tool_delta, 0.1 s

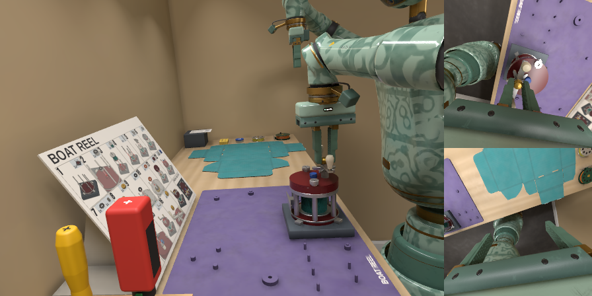R 276 -13 1112, 0 100 0, 19 0 98, 110. L 206 193 613, 0 100 0, -100 0 3, 18. Base. Camera 358, -2 24 97, 100 10 0

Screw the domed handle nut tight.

R500500500 L499500499500499500512 B500500500
